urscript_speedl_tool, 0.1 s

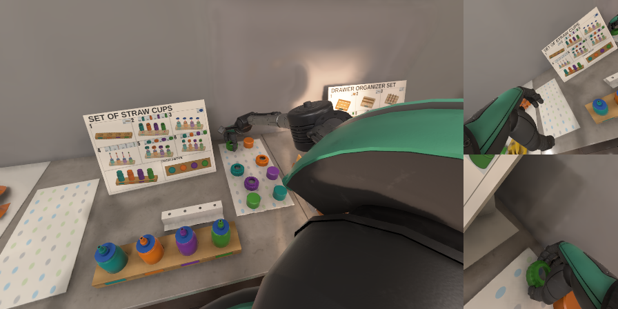R 3 591 701, 0 100 0, -46 0 89, 50, tips 16 12 125, 21 77 125, 4 79 126, -13 72 122, -28 89 109. L -440 259 91, 0 100 1, 37 1 -93, 68, tips 15 -5 125, 24 -88 125, 6 -88 125, -10 -40 66, -21 -39 60. Base. Head -44 42. Camera 613, 1 68 73, 100 -1 0

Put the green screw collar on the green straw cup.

speedl(in_tool([0.000, 0.000, 0.000, 0.00, 0.00, 0.00]), a=5) # right
rq_move(160) # right
set_thumb([0.000, 0.000, 0.000]) # right
set_index([0.000, 0.000, 0.000]) # right
set_middle([0.000, 0.000, 0.000]) # right
set_ring([0.000, 0.000, 0.000]) # right
set_little([0.001, -0.017, 0.006]) # right
speedl(in_tool([0.000, 0.000, 0.000, 0.00, 0.00, 0.00]), a=5) # left
rq_move(76) # left
set_thumb([0.000, 0.000, 0.000]) # left
set_index([0.000, 0.000, 0.000]) # left
set_middle([0.000, 0.000, 0.000]) # left
set_ring([0.000, 0.000, 0.000]) # left
set_little([0.000, 0.000, 0.000]) # left
set_base([0.000, 0.000, 0.00])
set_head([0.00, 0.00])
